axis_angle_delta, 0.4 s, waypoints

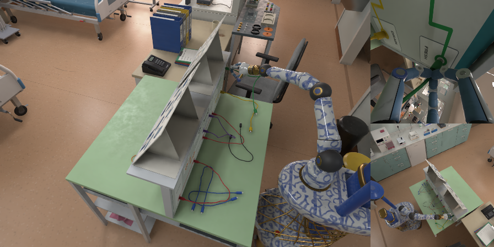R 650 -517 271, 83 -38 -41, 28 -36 89, 0, tips 0 -8 135, 4 3 133, -8 7 134. Base. Camera 525 790 1185, 21 -62 -75, -95 -32 0

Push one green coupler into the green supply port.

position: 0.8 -0.1 -0.1; rotation: -0.64 -0.31 0.70 0.1; gripper: 0.0; thumb: 0.0 0.8 -0.5; index: -0.4 -0.3 -0.3; middle: 0.7 -0.7 -0.5
base: 0.0 0.0 0.0
